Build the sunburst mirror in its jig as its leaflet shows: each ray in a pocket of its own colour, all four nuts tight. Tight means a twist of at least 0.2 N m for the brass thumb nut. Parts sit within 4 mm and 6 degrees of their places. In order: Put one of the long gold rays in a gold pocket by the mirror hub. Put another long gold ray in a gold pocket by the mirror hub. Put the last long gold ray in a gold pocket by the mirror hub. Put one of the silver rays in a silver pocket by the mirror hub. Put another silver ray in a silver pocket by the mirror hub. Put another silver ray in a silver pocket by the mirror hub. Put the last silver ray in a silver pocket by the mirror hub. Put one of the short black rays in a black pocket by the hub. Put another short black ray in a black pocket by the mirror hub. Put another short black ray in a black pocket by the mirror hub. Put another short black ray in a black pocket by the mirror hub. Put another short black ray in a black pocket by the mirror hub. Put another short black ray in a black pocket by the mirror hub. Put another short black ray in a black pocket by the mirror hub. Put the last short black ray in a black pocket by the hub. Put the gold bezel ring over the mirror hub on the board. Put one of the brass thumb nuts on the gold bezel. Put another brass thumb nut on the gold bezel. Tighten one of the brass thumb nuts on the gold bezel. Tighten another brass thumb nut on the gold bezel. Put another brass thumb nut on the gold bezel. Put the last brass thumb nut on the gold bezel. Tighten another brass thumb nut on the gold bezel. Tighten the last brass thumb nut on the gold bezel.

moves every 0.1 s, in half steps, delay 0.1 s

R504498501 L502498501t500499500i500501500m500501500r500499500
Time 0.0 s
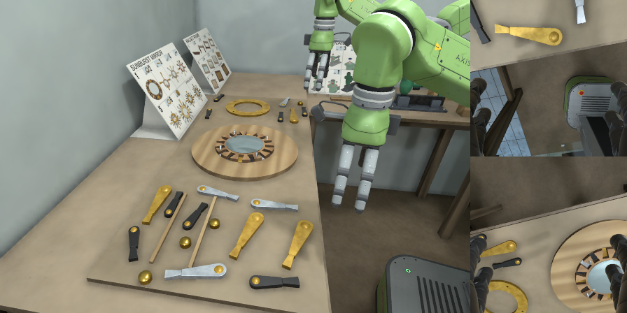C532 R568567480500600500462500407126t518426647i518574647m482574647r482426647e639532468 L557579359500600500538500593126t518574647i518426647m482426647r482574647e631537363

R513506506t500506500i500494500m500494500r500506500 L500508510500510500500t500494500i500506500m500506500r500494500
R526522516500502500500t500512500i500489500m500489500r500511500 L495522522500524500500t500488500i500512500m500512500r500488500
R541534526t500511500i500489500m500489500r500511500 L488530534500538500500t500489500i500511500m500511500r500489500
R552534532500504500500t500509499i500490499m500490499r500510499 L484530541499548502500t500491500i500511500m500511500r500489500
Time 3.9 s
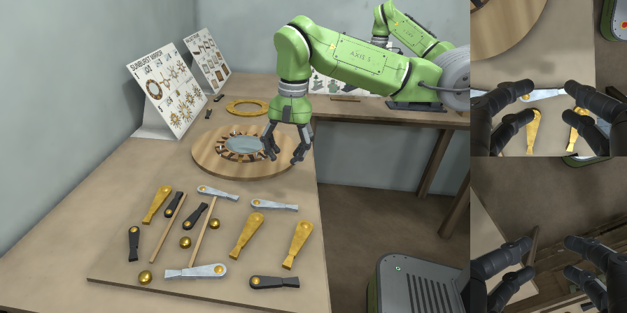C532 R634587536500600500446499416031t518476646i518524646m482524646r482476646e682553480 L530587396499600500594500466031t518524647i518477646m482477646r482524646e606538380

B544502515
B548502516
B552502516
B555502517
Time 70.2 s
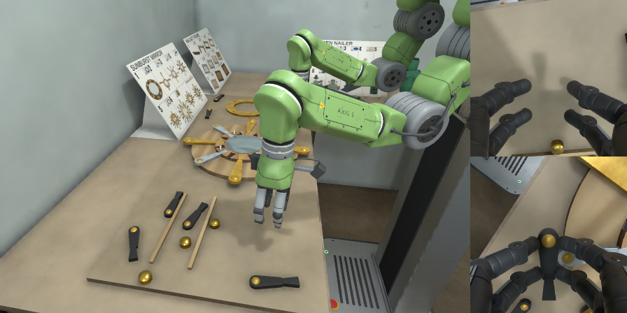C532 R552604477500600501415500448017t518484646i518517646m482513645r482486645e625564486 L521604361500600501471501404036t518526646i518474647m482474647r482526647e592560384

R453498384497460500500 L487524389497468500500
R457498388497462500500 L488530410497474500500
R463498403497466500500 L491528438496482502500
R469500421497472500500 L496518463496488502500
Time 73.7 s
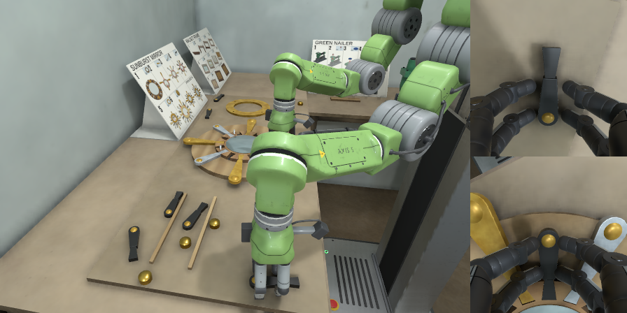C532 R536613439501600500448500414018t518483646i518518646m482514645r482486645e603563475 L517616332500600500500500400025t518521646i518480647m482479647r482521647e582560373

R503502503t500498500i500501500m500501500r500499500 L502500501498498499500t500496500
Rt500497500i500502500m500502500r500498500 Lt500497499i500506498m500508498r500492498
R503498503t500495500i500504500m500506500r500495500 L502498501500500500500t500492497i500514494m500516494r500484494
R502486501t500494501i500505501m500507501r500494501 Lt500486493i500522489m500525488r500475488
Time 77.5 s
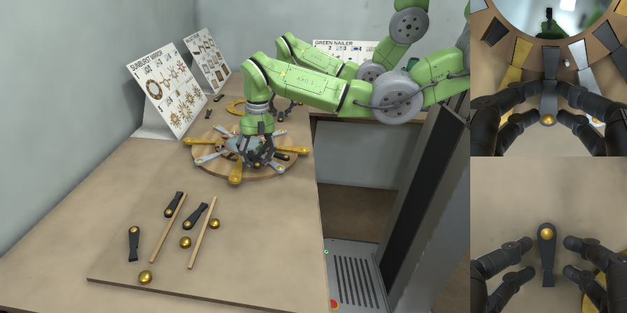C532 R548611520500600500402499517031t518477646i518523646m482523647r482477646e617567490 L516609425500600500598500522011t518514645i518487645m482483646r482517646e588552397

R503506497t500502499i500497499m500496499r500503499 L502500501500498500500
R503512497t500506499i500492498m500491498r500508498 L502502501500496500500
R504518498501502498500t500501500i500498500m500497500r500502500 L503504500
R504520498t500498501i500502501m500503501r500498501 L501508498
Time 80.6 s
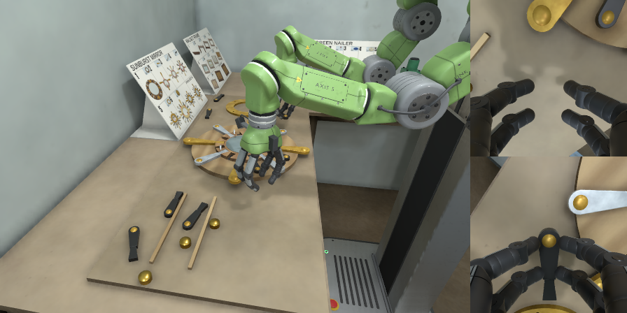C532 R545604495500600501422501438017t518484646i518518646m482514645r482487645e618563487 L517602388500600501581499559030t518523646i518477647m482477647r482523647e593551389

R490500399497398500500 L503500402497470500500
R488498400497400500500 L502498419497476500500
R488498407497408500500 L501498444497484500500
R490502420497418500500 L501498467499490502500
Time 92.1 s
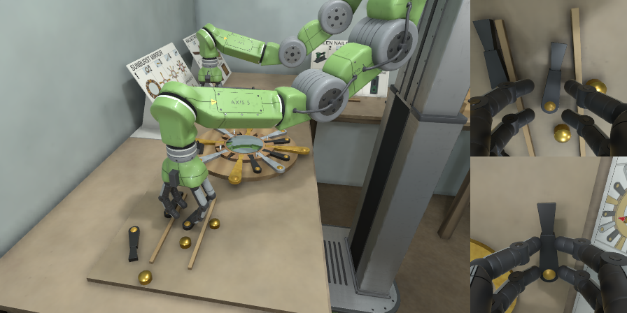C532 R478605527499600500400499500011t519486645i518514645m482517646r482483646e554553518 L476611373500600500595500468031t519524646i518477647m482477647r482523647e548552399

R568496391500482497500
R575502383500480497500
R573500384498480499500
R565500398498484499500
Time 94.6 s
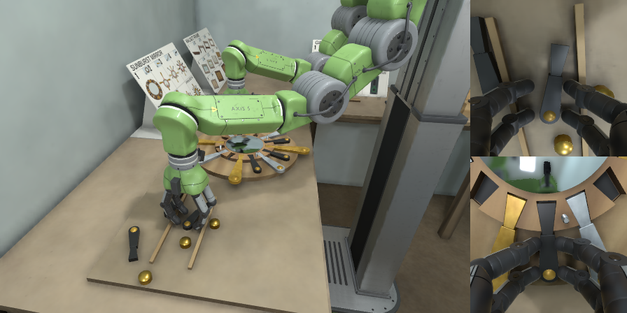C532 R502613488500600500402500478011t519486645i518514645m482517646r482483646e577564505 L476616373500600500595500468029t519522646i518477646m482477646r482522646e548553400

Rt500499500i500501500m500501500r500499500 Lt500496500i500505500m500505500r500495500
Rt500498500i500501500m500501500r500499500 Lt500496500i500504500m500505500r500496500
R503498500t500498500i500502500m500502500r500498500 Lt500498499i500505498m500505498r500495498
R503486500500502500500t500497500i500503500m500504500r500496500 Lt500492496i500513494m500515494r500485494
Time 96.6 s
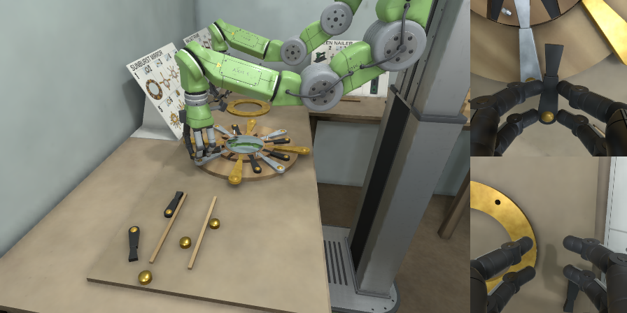C532 R486604557501600499403501523030t519477646i518523646m482524647r482477646e557552529 L477603429500600499548500412012t518515645i518487644m482482646r482516646e553553418

R479530586503516503500 L503500585503534500500
R487526557503512503500 L503512557503522500500
R492518532 L503524534502514501500
R496506512502502501500 L503526513
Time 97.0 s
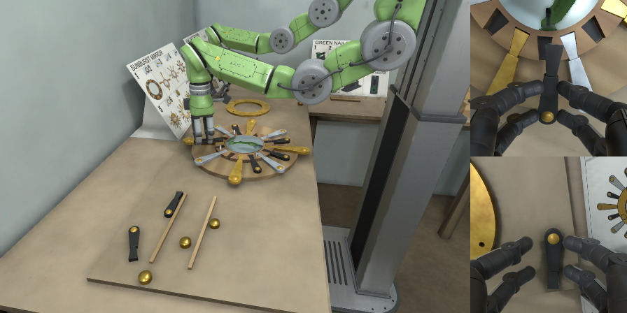C532 R481610576501600499406501535030t519477646i518523646m482524647r482477646e549545539 L477605448500600500525500403012t518515645i518487644m482482646r482516646e550552424

R502500501502502501500 L503518503
L503508497
hold
hold
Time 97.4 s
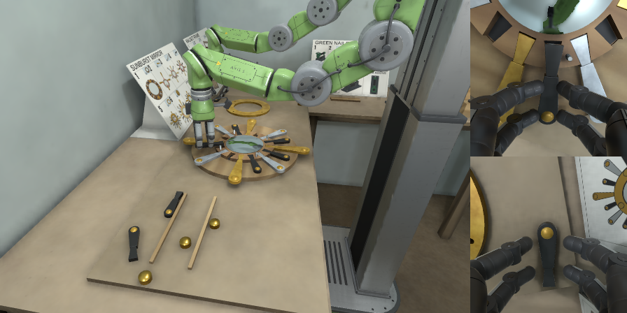C532 R481612578500600500407500536030t519477646i518523646m482524647r482477646e549544540 L477609450500600500522500402012t518515645i518487644m482482646r482516646e551553425

hold
hold
R500498497
R499496494 L500498497
hold
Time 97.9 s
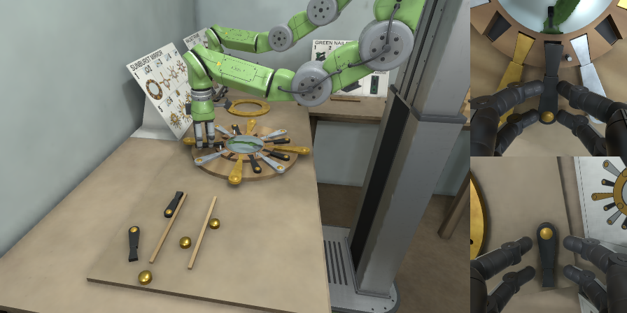C532 R481612578500600500407500536030t519477646i518523646m482524647r482477646e549544540 L477609449500600500522500403012t518515645i518487644m482482646r482516646e551553425

hold
hold
R504504498t500502500i500498500m500496499r500502500 L505500497500494500500t501487494i499518492m499526488r499476489
R504512498t500505499i500492498m500490497r500507498 L507502495500488500500
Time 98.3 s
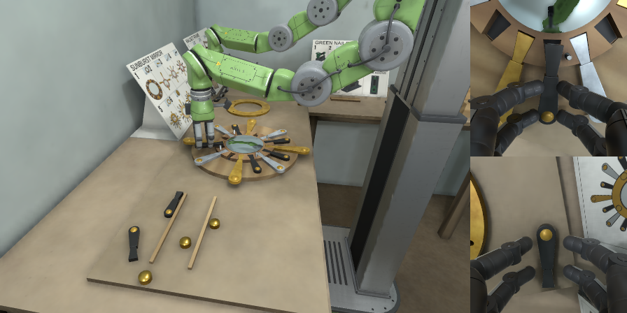C532 R480611577500600500407500536030t519477646i518523646m482524647r482477646e548544540 L477609449500600500523500403012t518515645i518487644m482482646r482516646e551553425

R505518497t500501500i500498500m500497499r500502500 L505506497
R504518498t500499501i500502501m500503501r500498501 L504510498
R504514498 L503514500
R501506498 L501514498
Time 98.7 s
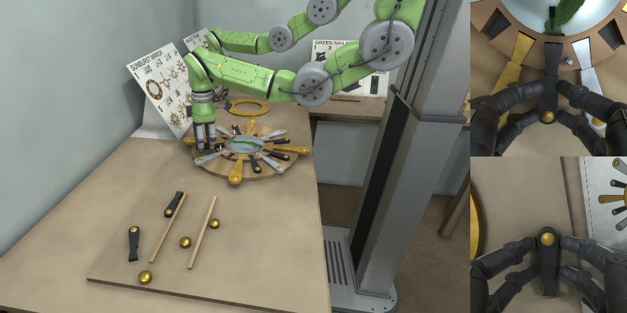C532 R481615577500600500407500536027t519478647i518521646m482521646r482479646e549544540 L478611449500600500527500404012t519515645i518487644m482482646r482516646e551554425

L501510498
L501506498
hold
L501500498
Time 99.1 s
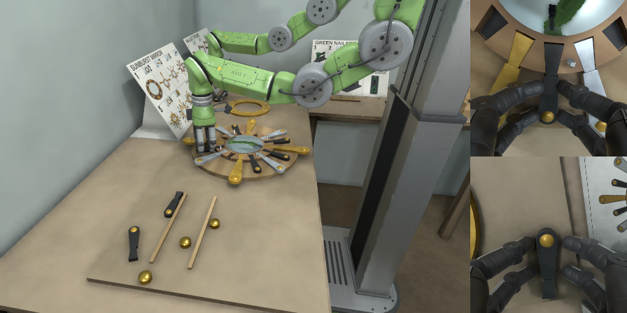C532 R481616577500600500407500536028t519478647i518522647m482522647r482478647e548544540 L478613449500600500527500404012t519515645i518487644m482482646r482516646e551554425

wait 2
R503500497500498500500t500506500i500495500m500494500r500505500 Lt500493497i500510496m500513495r500487495
L501500498500498500500t500501500i500501500m500501500r500499500
R503498497500498500500t500506500i500495500r500505500 Li500499500m500499500r500501500
Rt500502499i500498499m500498499r500501499 Lt500501500i500498500m500499500r500501500
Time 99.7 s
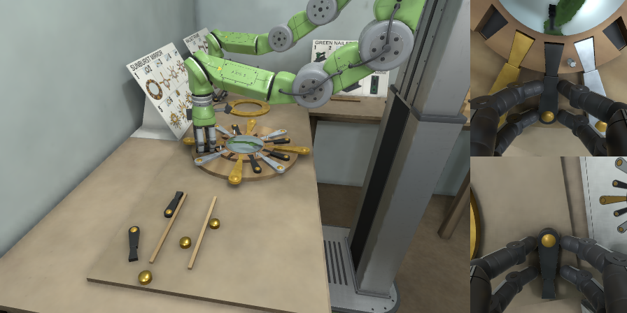C532 R481616577500600500406500535022t519482647i518520647m482519647r482481647e548544540 L478613449500600500528500404013t519516645i518487645m482482646r482517646e551554425

R503500500t500508496i500488495m500490496r500510496 Lt500501500i500498500m500498500r500502500
Rt500514494i500479491m500482492r500518492 L503498497t500502500i500498500m500497500r500502500
Rt500519492i500473488m500477489r500523490 L503484497t500502500i500498500m500497500r500503500
R501494498m500479490r500521491 L503468497t500501500
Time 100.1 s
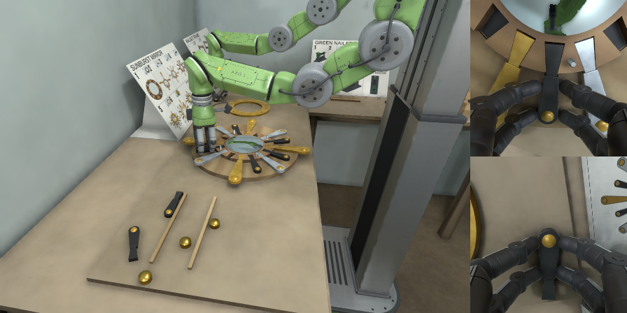C532 R481616577500600500406500535018t519484646i518518646m482514645r482486645e548544540 L478613449500600500528500404018t519518645i518484645m482480646r482519646e551554425

R503482497r500520491 L505454484500498500500t500502500i500496500r500503500
R504466495 L508452465500492500500t499503501i500495501
R510452485500490500500 L512462438500484500500i500495501
R518448468500474500500 L518480414501476498500t500502501m500499500
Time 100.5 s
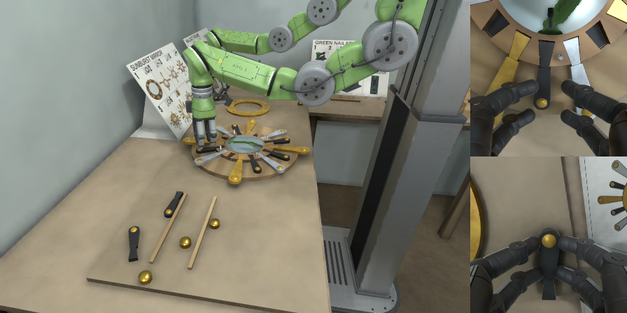C532 R481613577500600500406500535017t519484646i518518646m482513645r482486645e549545540 L478605446499600500530500405024t519521645i518481645m482478646r482522646e552553423

R528456443501452498500 L523492392501470498500i500498501m500499501r500501501e523512465
R537468422501432498500 L524498378500468500500
R545482403500414500500 L525500371498466499500t500501500
R553494391498404499500 L525502371498466499500
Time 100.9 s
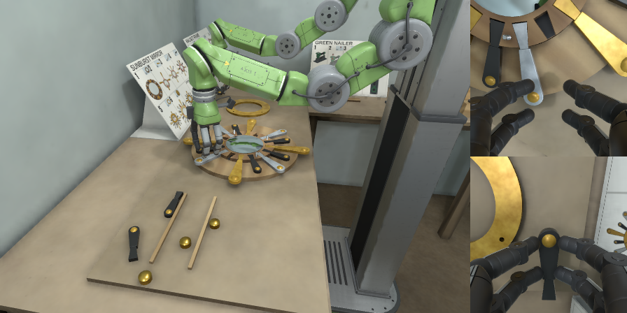C532 R486604567500600501400499504017t519484646i518518646m482513645r482486645e556550533 L482602425499600501549501413029t519522646i518477646m482476647r482524647e558554416

R558500385500398497500 L525500371498466499500
R558502385500396497500 L527498372498464499500
R558502385500396497500e563524451 L525498374498464499500
R558500385500396497500e561520457 L524500375497466500500
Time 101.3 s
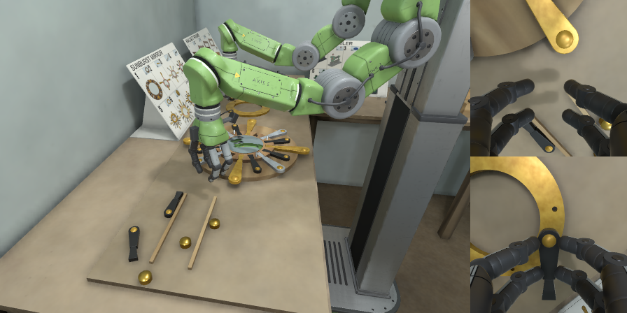C532 R497603544499600501422500438017t519484646i518518646m482513645r482486645e570558521 L487602398500600501569501428030t519523646i518477647m482476647r482524647e562555410

R557500386498396499500 L521500391497472500500
R557502386497394497500 L518498411497476500500
R558502387498396496500 L512498440497482500500
R558500387500396497500 L508498465497490500500
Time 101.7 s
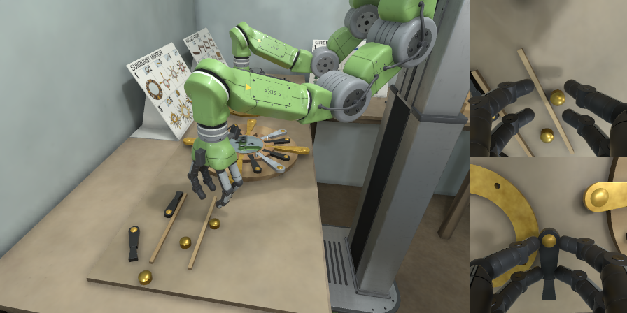C532 R508603520499600501485501401017t519484646i518518646m482513645r482486645e583561513 L491602375500600501583501444030t519523646i518477647m482476647r482524647e562554403

R559500386498396499500 L504498485
R557502389498398499500
R550502404498410499500 L502498501
R542504420498426499500 L502498501500500500500
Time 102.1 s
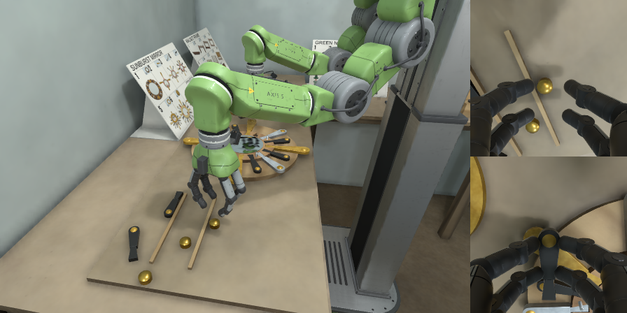C532 R520603496499600501555501417017t519484646i518518646m482513645r482486645e594561509 L492602370500600500585500448030t519523646i518477647m482476647r482524647e561554402

R529514446497448497500
R518526465498468499500
R510526485497486500500
R505518497
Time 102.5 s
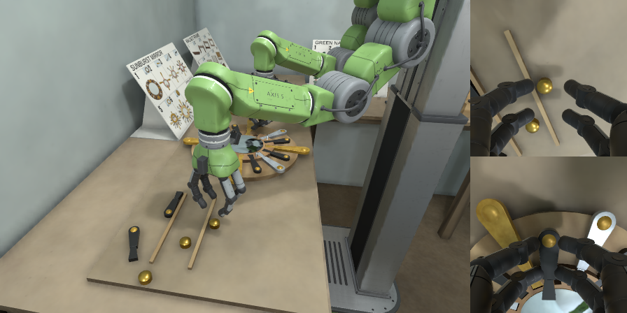C532 R526606484500600501584500445017t519484646i518518646m482513645r482486645e597561509 L492602370500600500585500448030t519523646i518477647m482476647r482524647e561554402

R502510501
hold
R502500501500500500500
hold
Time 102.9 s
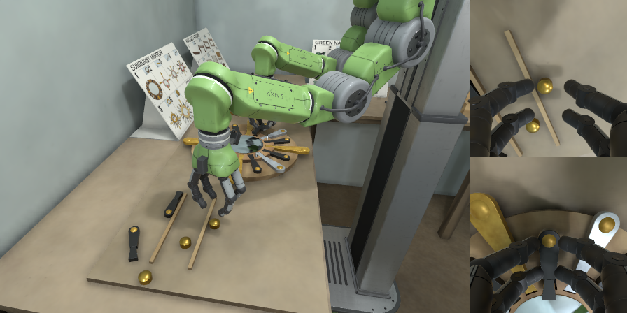C532 R526609483500600500584500446017t519484646i518518646m482513645r482486645e597562509 L492602370500600500585500448030t519523646i518477647m482476647r482524647e561554402

hold
hold
R502500504
R503500505 L502498504
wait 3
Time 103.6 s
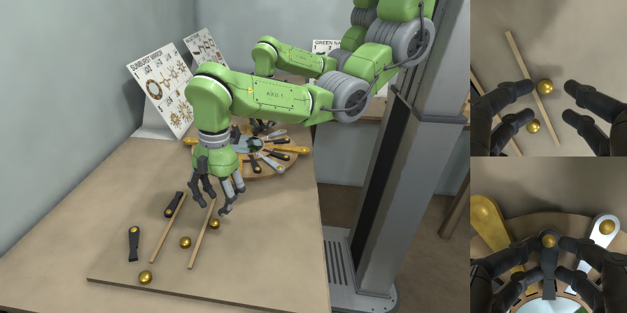C532 R526609483500600500584500446017t519484646i518518646m482513645r482486645e598562509 L492602370500600500585500448030t519523646i518477647m482476647r482524647e561554402

R502500501500496500500
R501502498500494500500
R501506498500494500500
R503510500
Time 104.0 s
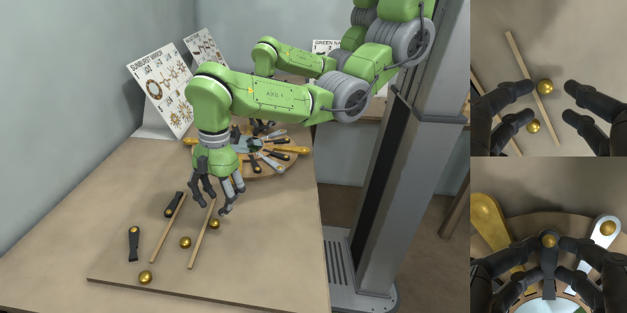C532 R526610483500600500586500449017t519484646i518518646m482513645r482486645e598562509 L492602370500600500585500448030t519523646i518477647m482476647r482524647e561554402

R503512503
R502512501
R502510501
R502508501
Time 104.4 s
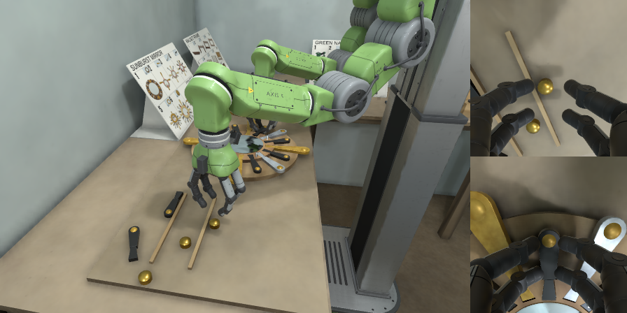C532 R526612483500600500586500450017t519484646i518518646m482513645r482486645e598562509 L492602370500600500585500448030t519523646i518477647m482476647r482524647e561554402

hold
hold
Rt500513494i500480492m500484493r500515493 L493504515500496500500i500501500m500502500r500498500
Rt500505498i500493498m500495498r500505498 L480508530500492500500t500499500m500501500r500499500
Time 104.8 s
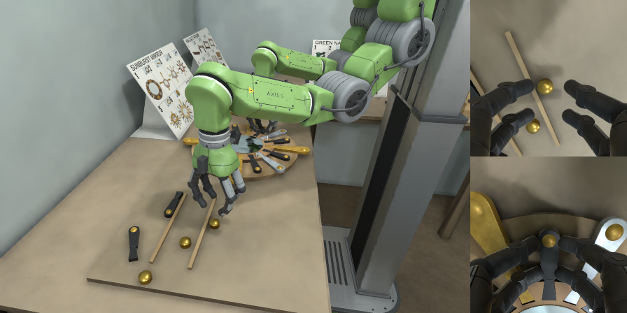C532 R526613483500600500586500450017t519484646i518518646m482514645r482487645e598563509 L492602371500600500585500448030t519523646i518477647m482477647r482524647e561554402

R502500501500498500500t500499500i500501500m500501500r500499500 L467506550500486500500
Rt500499500i500501500m500501500r500499500 L454500569500482500500
Rt500498500i500502500m500501500r500499500 L442498587499478502500e465494518
R503498503t500498500i500502500m500502500r500498500 L435498599499476502500e455490523
